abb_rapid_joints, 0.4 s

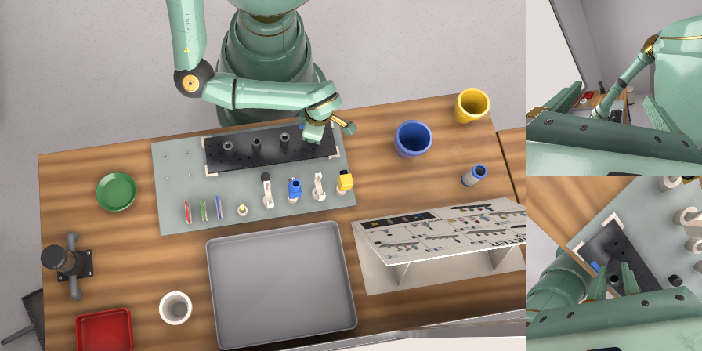R joints 44 26 -61 91 83 -112 -133, 435 -140 80, 0 0 -100, 66 -75 0, 24. L joints 51 41 -25 109 -69 86 -97, 381 103 523, -26 -96 -7, -87 26 -42, 110. Torso joints 413. Base. Camera 794 -536 1367, -25 17 -96, 54 84 1
T_ROB_R: MoveAbsJ [43.7,26.2,-60.7,91.2,83.0,-111.8,-132.6], vmax, fine, tool0;
T_ROB_R: g_MoveTo 24.3;
T_ROB_L: MoveAbsJ [51.3,41.3,-25.2,109.3,-69.1,85.6,-97.4], vmax, fine, tool0;
T_ROB_L: g_MoveTo 110.0;
Set_torso [413.2];
Set_base [0.0,0.0,0.0];

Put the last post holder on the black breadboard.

T_ROB_R: MoveAbsJ [43.6,25.9,-60.9,90.4,82.7,-111.1,-134.7], vmax, fine, tool0;
T_ROB_R: g_MoveTo 0.0;
Set_base [0.2,0.0,0.0];
